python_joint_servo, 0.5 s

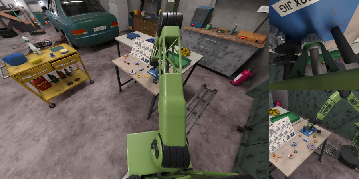R joints 8 53 100 -92 30 136, 962 -250 60, 34 -55 -77, 86 52 1, 41. Torso joints 676. Base. Camera 17 187 793, 65 -7 -76, -11 -99 0
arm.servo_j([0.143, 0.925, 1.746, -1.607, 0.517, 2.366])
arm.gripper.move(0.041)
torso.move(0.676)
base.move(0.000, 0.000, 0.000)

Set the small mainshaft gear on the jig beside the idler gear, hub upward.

arm.servo_j([0.143, 0.932, 1.745, -1.613, 0.517, 2.374])
arm.gripper.move(0.031)
